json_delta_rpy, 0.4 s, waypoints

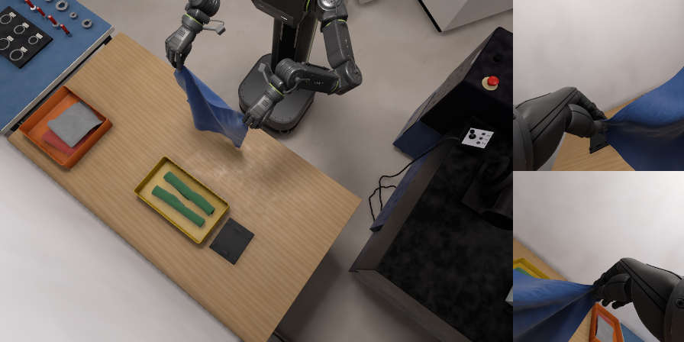R 650 -24 1237, 43 -2 -90, 90 -7 43, 0, tips 13 40 104, 19 46 107, 3 40 106, -11 38 102, -23 40 92. L 662 229 1161, 39 -28 -88, -92 -6 -39, 0, tips 12 -35 104, 19 -42 105, 3 -38 106, -11 -38 102, -24 -40 92. Base. Camera 1012 503 2095, -24 -16 -96, -55 83 0

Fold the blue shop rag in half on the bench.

{"right": {"position": {"x": 4.6, "y": 10.4, "z": -35.0}, "rotation": {"roll": -0.2, "pitch": 2.3, "yaw": -1.7}, "thumb": {"thumb_x": 6.3, "thumb_y": 38.4, "thumb_z": -25.3}, "index": {"index_x": -3.5, "index_y": -26.6, "index_z": -13.5}, "middle": {"middle_x": 2.1, "middle_y": -11.7, "middle_z": -7.5}, "ring": {"ring_x": 0.0, "ring_y": -0.1, "ring_z": 0.0}, "little": {"little_x": -0.1, "little_y": -0.1, "little_z": 0.0}}, "left": {"position": {"x": 16.9, "y": 23.3, "z": 18.3}, "rotation": {"roll": 11.5, "pitch": 0.6, "yaw": -2.5}, "thumb": {"thumb_x": 5.8, "thumb_y": -36.9, "thumb_z": -23.9}, "index": {"index_x": -4.2, "index_y": 23.3, "index_z": -13.2}, "middle": {"middle_x": 1.2, "middle_y": 10.9, "middle_z": -6.7}, "ring": {"ring_x": 0.0, "ring_y": -0.4, "ring_z": -0.4}, "little": {"little_x": 0.1, "little_y": -0.2, "little_z": 0.0}}, "base": {"forward": -0.1, "left": 0.2, "turn_left": 0.0}}
